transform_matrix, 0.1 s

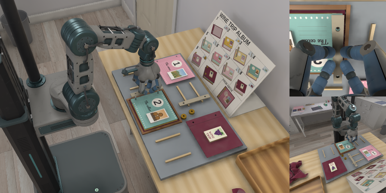R 400 -99 86, 0 0 -100, 70 72 1, 20, tips 0 -19 155, 19 0 156, 0 19 156, -19 0 156. Base. Camera 59 -1006 1111, 23 63 -74, 94 -35 0
matrix: -0.716 0.698 0.005 0.400 0.698 0.716 0.004 -0.099 -0.001 0.006 -1.000 0.086; gripper: 0.020; thumb: 0.000 -0.019 0.155; index: 0.019 0.000 0.156; middle: 0.000 0.019 0.156; ring: -0.019 0.000 0.156
base: 0.000 0.000 0.000

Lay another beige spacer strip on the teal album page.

matrix: -0.716 0.698 0.006 0.400 0.698 0.716 0.003 -0.099 -0.002 0.007 -1.000 0.082; gripper: 0.005; thumb: 0.000 0.006 0.140; index: -0.018 0.000 0.129; middle: 0.000 -0.018 0.129; ring: 0.019 0.000 0.128
